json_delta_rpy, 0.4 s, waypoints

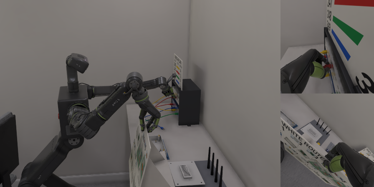R 321 -591 374, -27 1 -96, 96 0 -27, 0, tips 15 36 124, 21 49 125, 4 48 124, -12 45 120, -28 48 109. L 750 293 184, 60 -3 -80, -1 -100 3, 0, tips 10 -42 122, 15 -63 127, 6 -45 62, -11 -43 56, -22 -42 51. Base. Camera 72 -1679 905, 19 93 -32, 98 -21 -2

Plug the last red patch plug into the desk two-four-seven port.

{"right": {"position": {"x": 0.6, "y": -0.8, "z": 1.0}, "rotation": {"roll": -0.4, "pitch": 0.0, "yaw": -0.2}, "thumb": {"thumb_x": -1.2, "thumb_y": 26.9, "thumb_z": -12.0}, "index": {"index_x": -2.1, "index_y": -18.3, "index_z": -8.9}, "middle": {"middle_x": 0.9, "middle_y": -4.1, "middle_z": -2.1}, "ring": {"ring_x": 0.7, "ring_y": -4.4, "ring_z": -2.5}, "little": {"little_x": -0.4, "little_y": 0.1, "little_z": 0.1}}, "left": {"position": {"x": -3.9, "y": 0.8, "z": -2.0}, "rotation": {"roll": -0.5, "pitch": -0.5, "yaw": -0.2}, "thumb": {"thumb_x": 9.8, "thumb_y": -33.5, "thumb_z": -19.7}, "index": {"index_x": 9.6, "index_y": 48.4, "index_z": -28.2}, "middle": {"middle_x": -0.1, "middle_y": 0.4, "middle_z": 0.7}, "ring": {"ring_x": -0.2, "ring_y": -0.3, "ring_z": -0.1}, "little": {"little_x": 0.8, "little_y": 0.8, "little_z": 0.7}}, "base": {"forward": 0.1, "left": -0.1, "turn_left": 0.0}}
